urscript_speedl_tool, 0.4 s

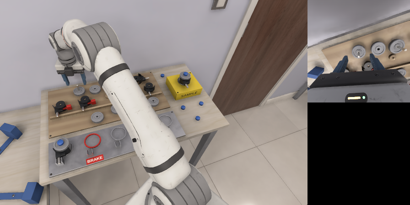R -334 635 647, 1 100 0, 99 -1 13, 68. Base. Camera 1594, 5 76 65, 100 -6 0

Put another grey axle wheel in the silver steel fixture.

speedl(in_tool([-0.002, -0.001, 0.097, 0.00, 0.00, 0.00]), a=5)
rq_move(98)
set_base([0.000, 0.000, 0.000])
